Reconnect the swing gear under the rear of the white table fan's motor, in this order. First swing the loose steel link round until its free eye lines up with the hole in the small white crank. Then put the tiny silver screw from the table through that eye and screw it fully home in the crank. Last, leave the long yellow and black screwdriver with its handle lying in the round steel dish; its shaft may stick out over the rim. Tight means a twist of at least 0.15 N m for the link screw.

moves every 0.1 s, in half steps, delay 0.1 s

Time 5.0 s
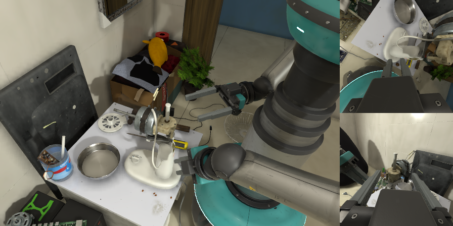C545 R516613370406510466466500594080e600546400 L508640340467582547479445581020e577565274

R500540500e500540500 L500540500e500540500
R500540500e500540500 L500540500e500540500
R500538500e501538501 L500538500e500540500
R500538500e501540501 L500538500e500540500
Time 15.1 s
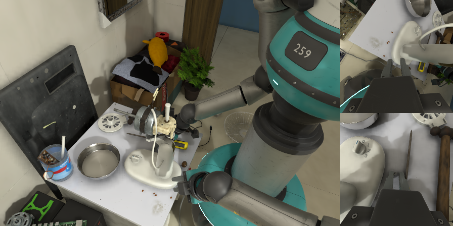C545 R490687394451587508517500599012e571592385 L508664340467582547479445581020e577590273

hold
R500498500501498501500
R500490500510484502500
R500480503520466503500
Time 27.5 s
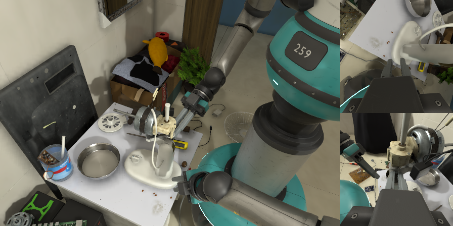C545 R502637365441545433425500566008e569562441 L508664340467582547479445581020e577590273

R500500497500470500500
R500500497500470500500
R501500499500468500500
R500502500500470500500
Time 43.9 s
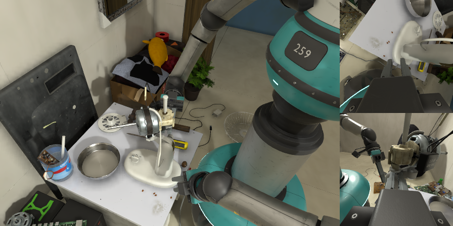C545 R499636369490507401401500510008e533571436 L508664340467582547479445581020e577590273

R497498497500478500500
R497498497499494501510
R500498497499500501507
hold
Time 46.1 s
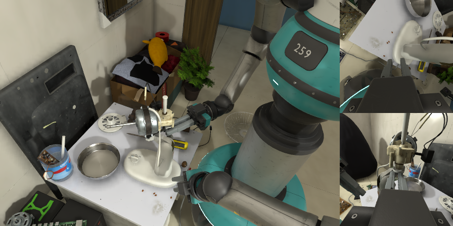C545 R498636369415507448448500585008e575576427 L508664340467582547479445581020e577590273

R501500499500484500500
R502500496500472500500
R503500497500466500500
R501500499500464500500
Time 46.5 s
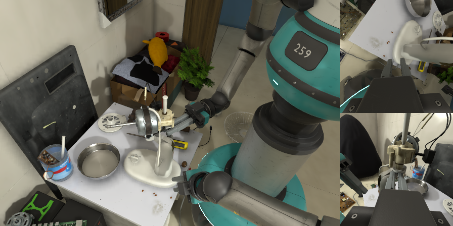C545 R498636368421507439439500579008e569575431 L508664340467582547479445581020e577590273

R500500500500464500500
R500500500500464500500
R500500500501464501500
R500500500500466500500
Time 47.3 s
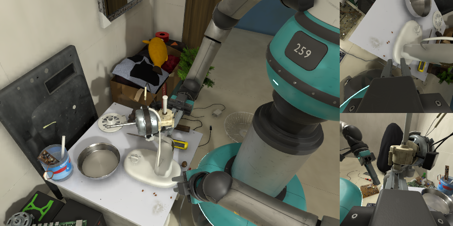C545 R499636368461507408408500539008e543570439 L508664340467582547479445581020e577590273

R500500500500464500500
R500500500500466503500
R500500500499466501500
R499500499500468500500
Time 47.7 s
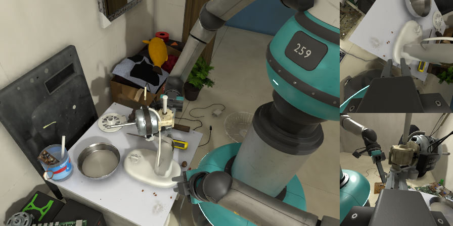C545 R499636368491507401400500509008e532571436 L508664340467582547479445581020e577590273

R499500499500480500500
R499500499500494500510
R499500499500502500507
hold
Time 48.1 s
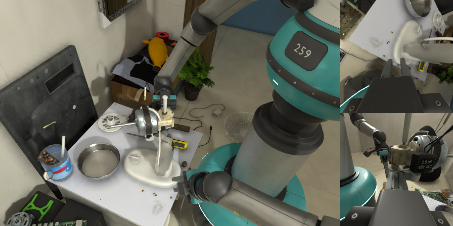C545 R499636368507507400400500493009e526573432 L508664340467582547479445581020e577590273

hold
R500502500500504500500
R500502503500526500500
R500500503500550500500
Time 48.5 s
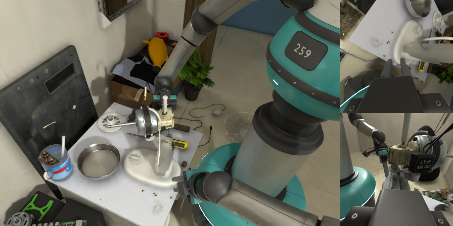C545 R499636368505507400400500495015e527573433 L508664340467582547479445581020e577590273

R500500503500564500500
R499500501500566500500
R500500503500566500500
R499500501501564499500
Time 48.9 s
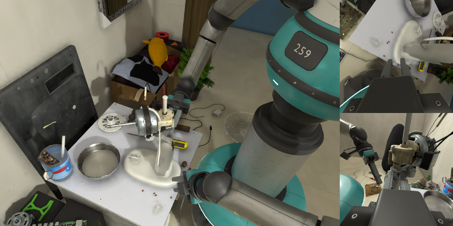C545 R499636368464506407407500536015e543571439 L508664340467582547479445581020e577590273

R499500501500564497500
R499500501500562500500
R497500500500552500500
R494500500500538500485
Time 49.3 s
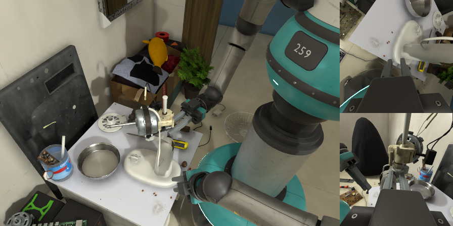C545 R499636369425507434434500575015e566574433 L508664340467582547479445581020e577590273

R496500501500520500500
hold
hold
R500498497499496501500
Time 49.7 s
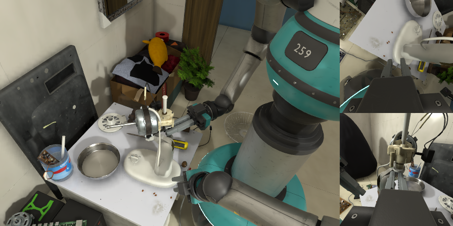C545 R498637369415507448448500586008e575576426 L508664340467582547479445581020e577590273

R500498497499484501500
R500498497500472500500
R501498499500466500500
R501498499499464501500
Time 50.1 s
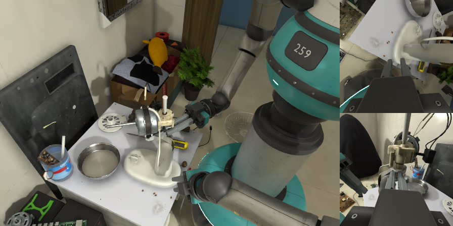C545 R498636368421507439439500579008e570575431 L508664340467582547479445581020e577590273

R501498499499464501500
R501498499500464500500
R500498500500464500500
R500498500499464501500
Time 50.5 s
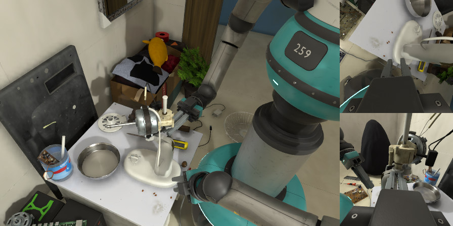C545 R498636368441507420420500560008e556572437 L508664340467582547479445581020e577590273

R500498500499466501500
R500498500500466500500
R500498500500464500500
R500498500499464501500
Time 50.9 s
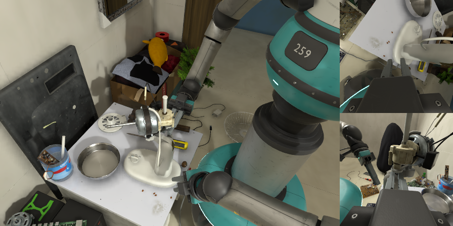C545 R499636368464507407407500536008e543570439 L508664340467582547479445581020e577590273

R499498499499466501500
R499500499500466500500
R499500499500466500500
R499500499499468501500
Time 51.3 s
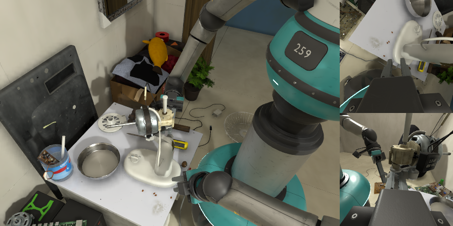C545 R499636368491507401400500509008e532571436 L508664340467582547479445581020e577590273

R499500499500482500500
R497500500500496500510
R497500500500500500507
hold
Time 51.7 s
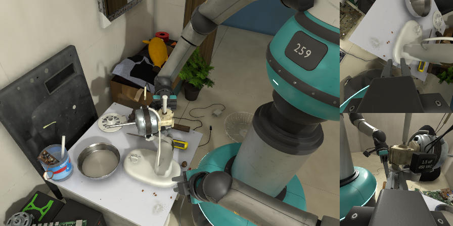C545 R499636368506507400400500494012e526573432 L508664340467582547479445581020e577590273

hold
R501500499
hold
hold
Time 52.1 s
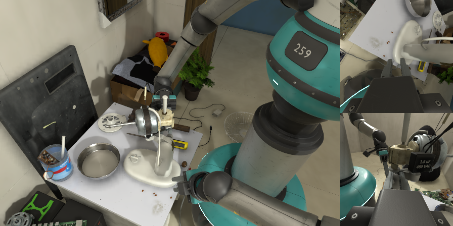C545 R499636368507507400400501493015e526573432 L508664340467582547479445581020e577590273

hold
R500500503500524500500
R498500507500548500500
R500500506500556500500
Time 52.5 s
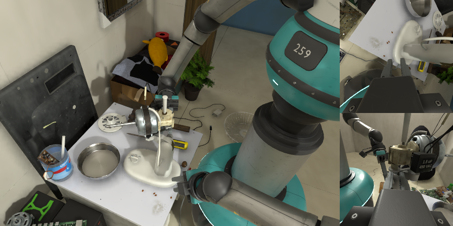C545 R499636369495507400400500505015e529572434 L508664340467582547479445581020e577590273

R497500503500556500500
R500500500500556500500
R500500500500556500500e581504501
R499500501500556500500
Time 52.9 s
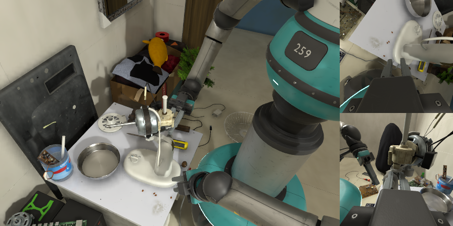C545 R499636369455507411411500546015e545570439 L508664340467582547479445581020e577590273

R497500503501554499500
R499500501501544499500
R497500500500532500485
R496500498500518500500
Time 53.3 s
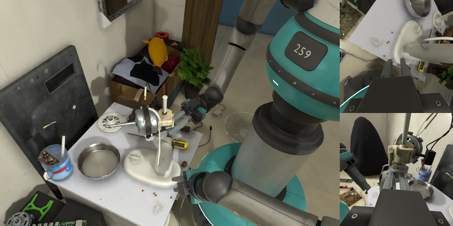C545 R498636369428507431431500572015e563573435 L508664340467582547479445581020e577590273

hold
hold
R497500500499498501500
R499500499499484501500
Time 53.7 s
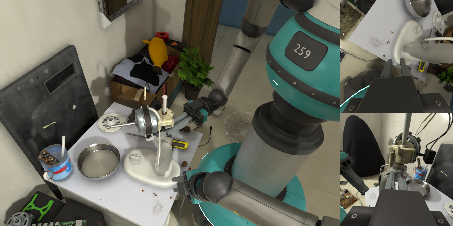C545 R498636369423507437437500577008e567574433 L508664340467582547479445581020e577590273

R500500497500468500500
R501500499500462500500
R500500500500462500500
R501500499500462500500
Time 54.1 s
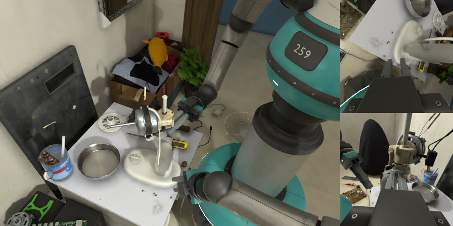C545 R498636369439507421421500561008e557572437 L508664340467582547479445581020e577590273

R500500500500462500500
R500500500500462500500
R500500500500462500500
R500500500500462500500
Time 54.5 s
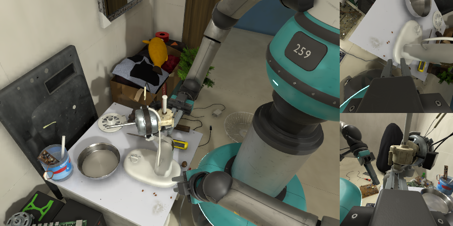C545 R498636369464507407407500536008e544570439 L508664340467582547479445581020e577590273

R500500500500462500500
R500500500500462500500
R499500499500462500500
R499500499500462500500
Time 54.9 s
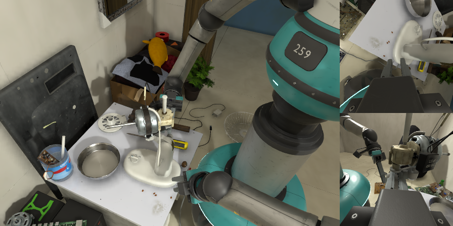C545 R499636369492506401400500508008e532571436 L508664340467582547479445581020e577590273

R499500499500464500500
R499500499501464501500
R499500499501464501500
R497500500500478500500
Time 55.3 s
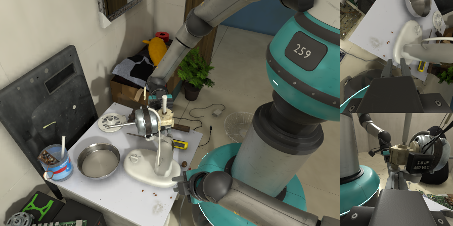C545 R499636369520507402402500480008e522574429 L508664340467582547479445581020e577590273

R496500498500494500510
R499500499500500500507
hold
hold
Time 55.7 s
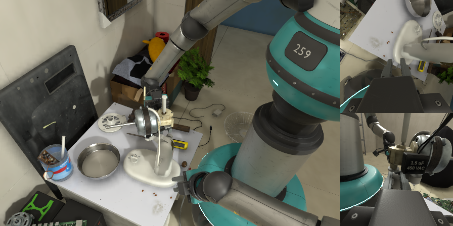C545 R499636369527507404404500473015e519575426 L508664340467582547479445581020e577590273

R500500500500504500500
R500500503500528500500
R500502506500554500500
R500500506500568500500
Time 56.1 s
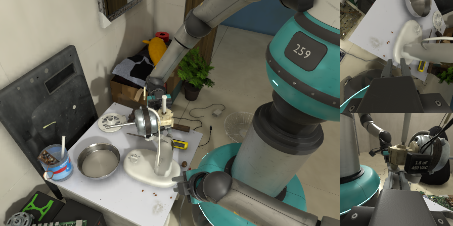C545 R499636369519507402402500481015e522574429 L508664340467582547479445581020e577590273

R497500503501570499500
R499500501500570497500
R499500501499570499500
R499500501500570500500
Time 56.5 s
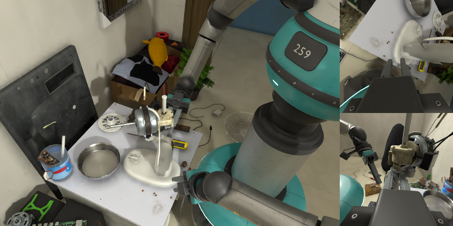C545 R498636369463507407407500537015e540570439 L508664340467582547479445581020e577590273

R497500503500566500500
R499500501500554500500
R497500500500538500485
R497500500500520500500
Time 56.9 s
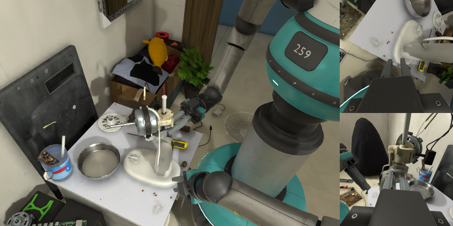C545 R498636369427507432432500573015e562573435 L508664340467582547479445581020e577590273

hold
R499500499500502500500
R499500499500498500500
R500500500500484500500
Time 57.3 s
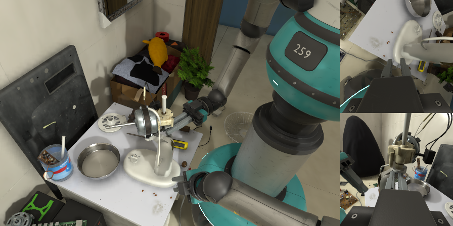C545 R498636369423507437437500577008e567574433 L508664340467582547479445581020e577590273

R501500499500470500500
R501500499500462500500
R501500499500462500500
R500500500500462500500
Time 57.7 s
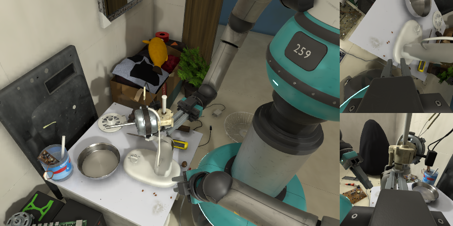C545 R498636369439507421421500561008e557572437 L508664340467582547479445581020e577590273

R500500500500462500500
R500500500500462500500
R501500499500464500500
R501500499500464500500
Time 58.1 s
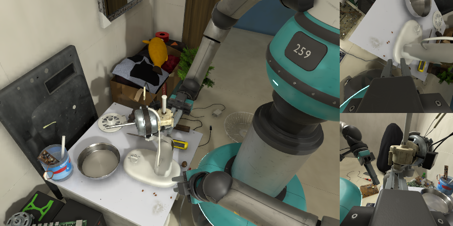C545 R498636369464507407407500536008e543570439 L508664340467582547479445581020e577590273

R500500500500462500500
R500500500500462500500
R499500499501464501500
R499500499501464501500
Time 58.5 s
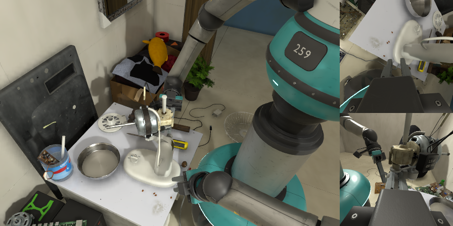C545 R499636369492507401400500508008e532571436 L508664340467582547479445581020e577590273

R499500499500462500500
R499500499500464500500
R499500499500466500500
R499500499499480501500
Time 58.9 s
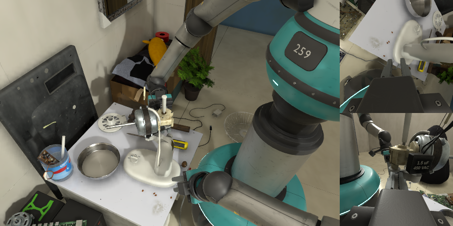C545 R499636369521507402402500479008e522573429 L508664340467582547479445581020e577590273

R497500497499494501510
R499500499500500500507
hold
hold
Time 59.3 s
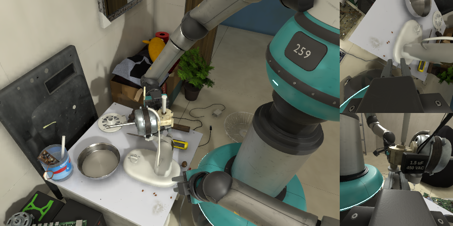C545 R499636369527507404404500473015e518575426 L508664340467582547479445581020e577590273

hold
R499500499
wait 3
R500500503500528500500
R500500503500558500500
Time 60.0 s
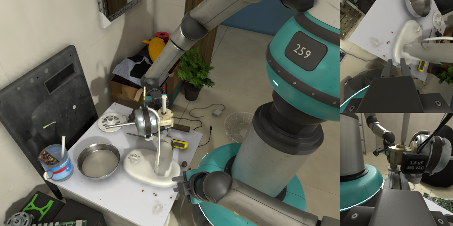C545 R498636369524507403403500476015e519575426 L508664340467582547479445581020e577590273

R500500506500570500500
R497500503500570500500
R499500501500568500500
R499500501499568499500e592498513
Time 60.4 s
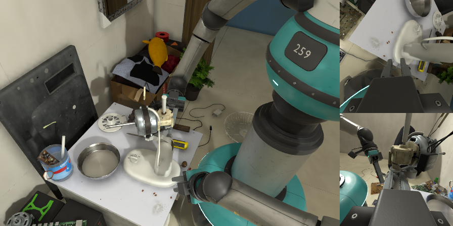C545 R498636369475507403403500525015e535570438 L508664340467582547479445581020e577590273

R500500503499570499500
R500502503501568499500
R499500501501554499500
R494500500500538500485
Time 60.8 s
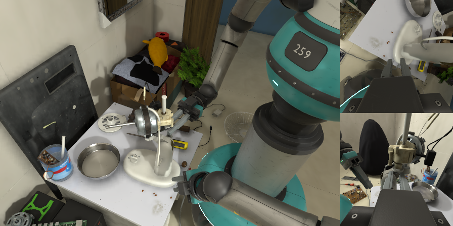C545 R498636369432507427427500568015e557572437 L508664340467582547479445581020e577591273

R496500498500520500500
R497500500500508500500
hold
R499500499499498501500
